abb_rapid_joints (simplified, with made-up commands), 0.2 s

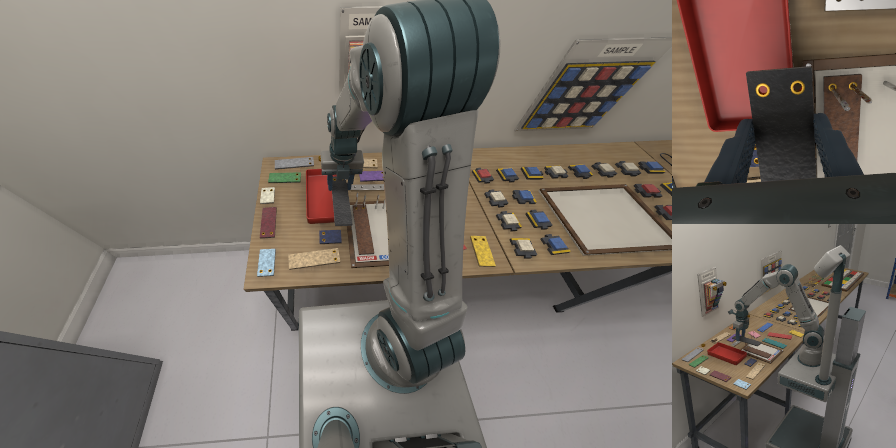R joints -17 21 -8 115 8 40 5, 507 88 137, 6 4 -100, -1 -100 -4, 47. Torso joints 495. Base. Head -5 56. Camera -6 144 695, 56 -5 -83, -9 -100 0
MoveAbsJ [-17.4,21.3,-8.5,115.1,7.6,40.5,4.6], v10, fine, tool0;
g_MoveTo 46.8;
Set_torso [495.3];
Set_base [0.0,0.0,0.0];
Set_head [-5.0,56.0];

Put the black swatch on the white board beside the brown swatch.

MoveAbsJ [-11.8,19.6,-8.7,117.9,8.9,39.9,-2.0], v300, fine, tool0;
g_MoveTo 36.9;
Set_base [-0.1,0.0,0.0];
